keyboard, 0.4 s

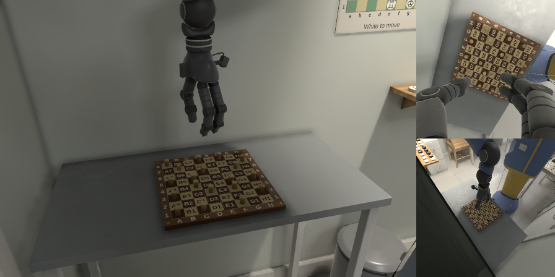R -27 328 749, -1 100 0, 54 1 -84, 59, tips 0 -42 177, 15 40 178, -15 40 178. Camera 514, -1 45 89, 100 2 0

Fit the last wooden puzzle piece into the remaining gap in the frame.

> r1
